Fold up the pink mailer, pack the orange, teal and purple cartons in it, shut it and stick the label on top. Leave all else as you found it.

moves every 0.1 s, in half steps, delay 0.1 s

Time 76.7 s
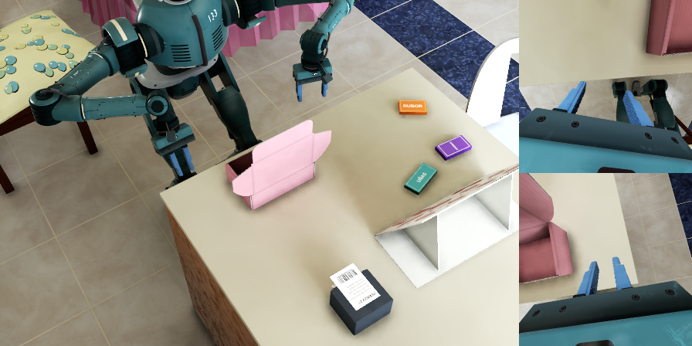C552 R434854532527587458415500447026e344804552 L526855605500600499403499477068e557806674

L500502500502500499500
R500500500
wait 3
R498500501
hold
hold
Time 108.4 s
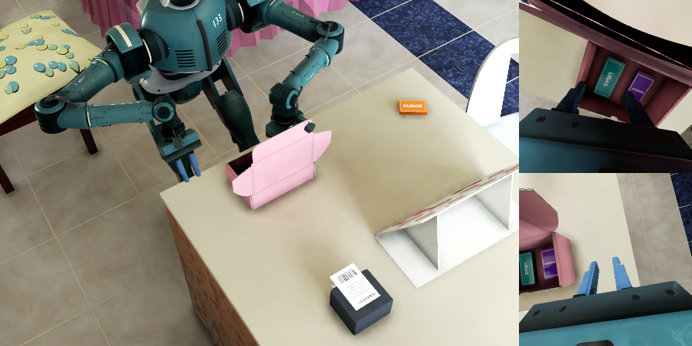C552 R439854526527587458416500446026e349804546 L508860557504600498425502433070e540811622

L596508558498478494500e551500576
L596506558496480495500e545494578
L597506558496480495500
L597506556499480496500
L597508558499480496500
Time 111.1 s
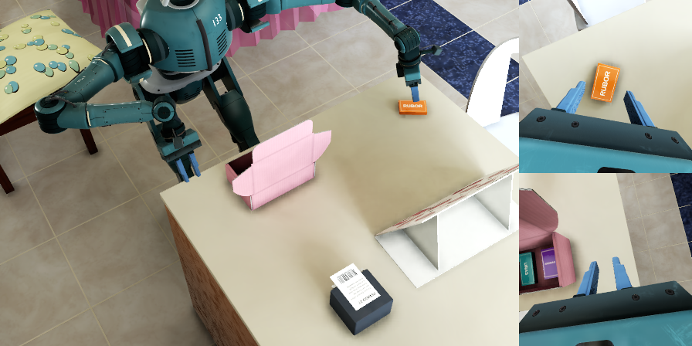C552 R439854526527587458416500446026e349804545 L611867618525597499494500400070e560814684

L506558498500502500500
L506572498
L504566499
L502552499
L502534499
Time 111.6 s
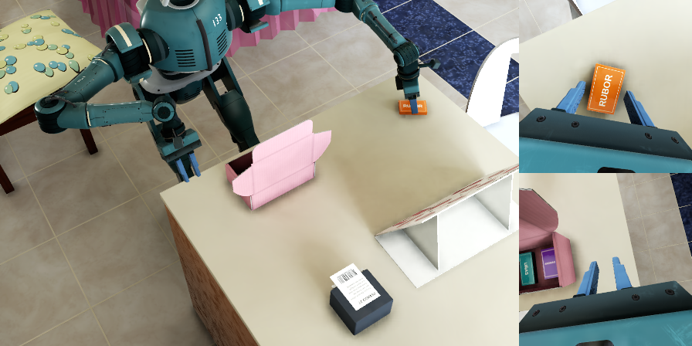C552 R439854526527587458416500446026e349804545 L612883617524597498493500400070e560818682

L500516500
hold
hold
L500500500500500500497
hold
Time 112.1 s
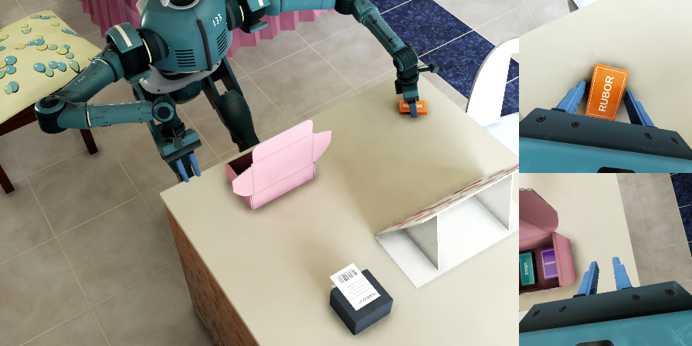C552 R439854526527587458416500446026e349804545 L612885617524597498493500400068e560819682

L500500500500500500497
hold
L500500500500500500497
hold
L500500500500500500497
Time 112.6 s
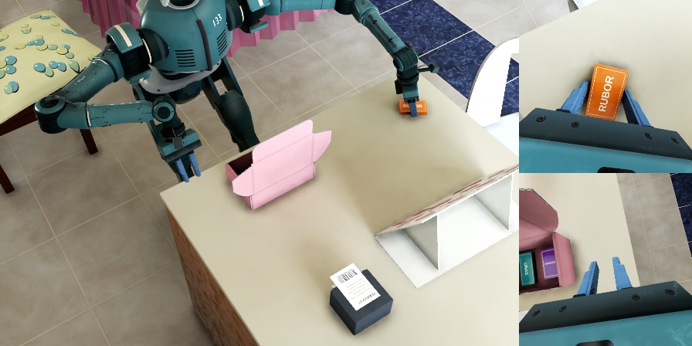C552 R439854526527587458416500446026e349804545 L612885617524597498493500400062e560819682

hold
L500500500500500500497
hold
L500500500500500500497
hold
L500500500500500500497
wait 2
L482460491500504500500
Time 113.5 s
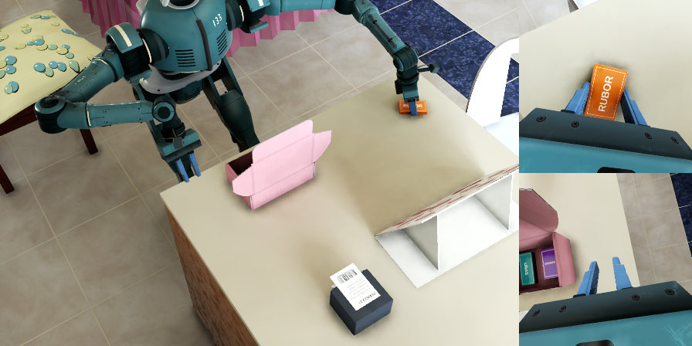C552 R439854526527587458416500446026e349804545 L612885617524597498493500400054e560819682

L461426476500506500500e501472510
L436428461500514500500
L417460448501520502500
L407480443501524502500
L404486442500524500500
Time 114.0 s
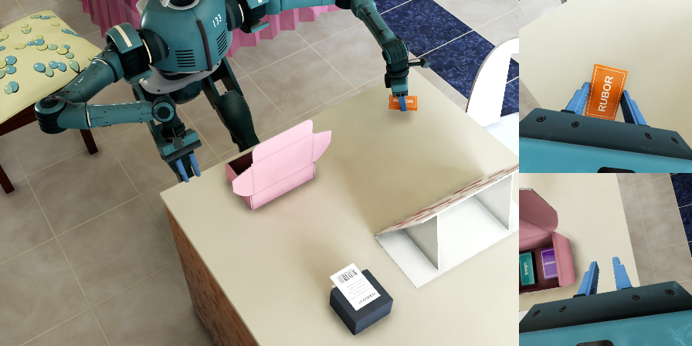C552 R439854526527587458416500446026e349804545 L599873610524597496483500401054e560815683

L403488442500526500500
L402488440500526500500e503492470
L403488442501524502500
L402486440501524502500
L405490444500524500500
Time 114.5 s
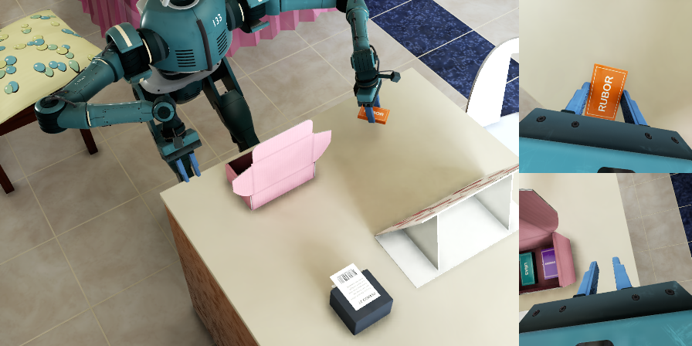C552 R439854526527587458416500446026e349804545 L573869595523597491461500408054e560814676

L403490442498526501500
L403488442498524501500e496494439
L403488442501524502500e491490431
L400486441501526502500e485492425
L403486442500524500500e480492422
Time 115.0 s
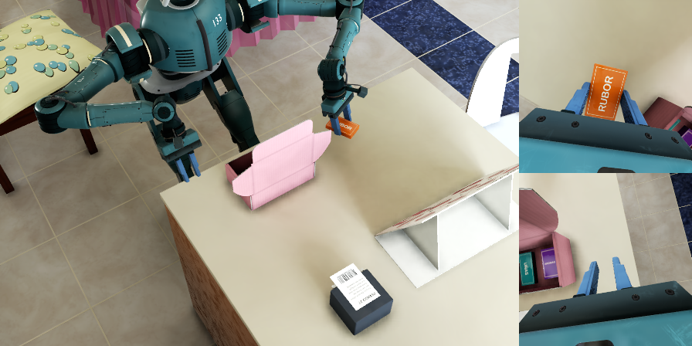C552 R439854526527587458416500446026e349804545 L547866580520597486441500419054e559813660

L405488444500524500500
L404488442500524500500
L403486442498524501500
L403488444498526501500
L403488442500526500500e452492421
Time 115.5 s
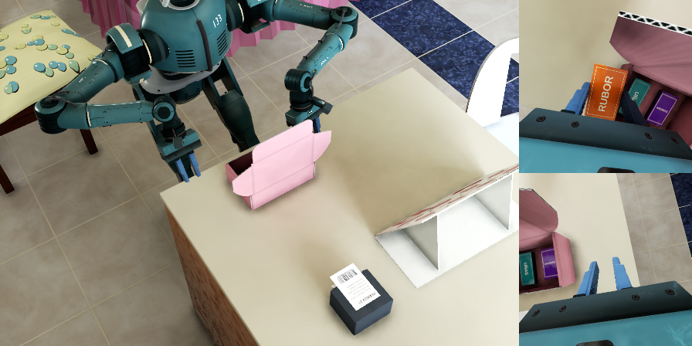C552 R439854526527587458416500446026e349804545 L520863565516597482424500434054e552812639

L408488447500522500500e450486427
L442492468500514500500
hold
hold
hold
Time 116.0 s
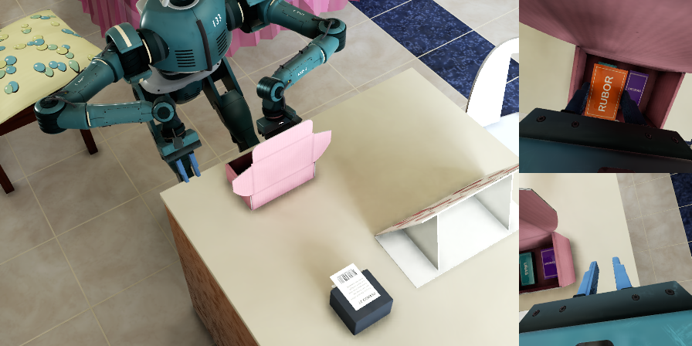C552 R439854526527587458416500446026e349804545 L502860554513597480415500448054e543810624

L500500500
hold
hold
L499534503
L497568505
L499584503
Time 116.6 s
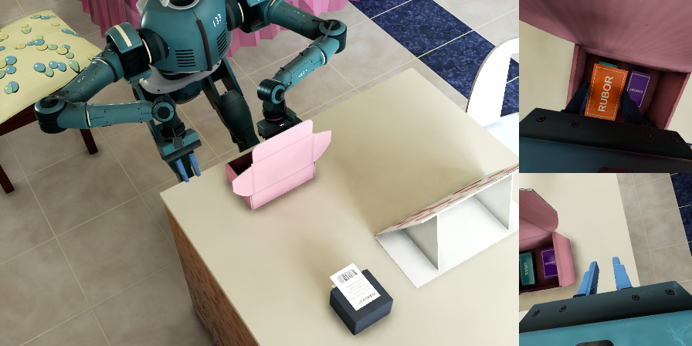C552 R439854526527587458416500446026e349804545 L502868555513597480415500447054e543814625

L500578500498500501500
L500558500
L502530499
L500516500
L500508500500500500511
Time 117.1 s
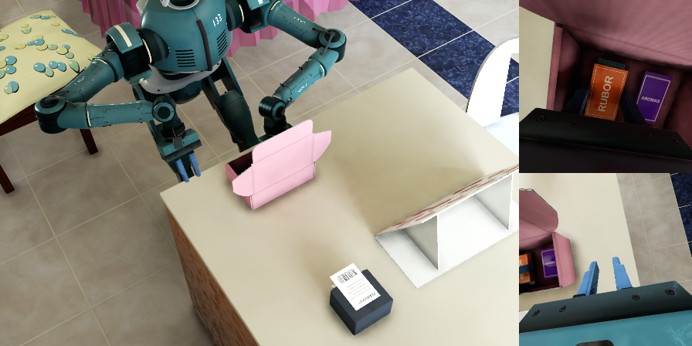C552 R439854526527587458416500446026e349804545 L502881555512597479415499447054e543821625

hold
L500502500
hold
hold
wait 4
R503494497510520505534 L500476500
